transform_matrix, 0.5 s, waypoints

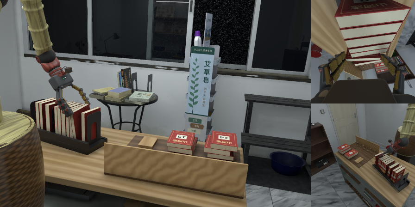R 586 -59 188, -6 -58 -81, 95 -29 14, 112. Base. Camera -595 -602 588, 95 15 -27, 17 -98 5
matrix: 0.316 0.947 -0.057 0.586 0.762 -0.289 -0.580 -0.059 -0.566 0.140 -0.813 0.188; gripper: 0.112
base: 0.000 0.000 0.000

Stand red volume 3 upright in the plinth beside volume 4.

matrix: 0.316 0.947 -0.057 0.586 0.761 -0.289 -0.581 -0.059 -0.567 0.140 -0.812 0.189; gripper: 0.124
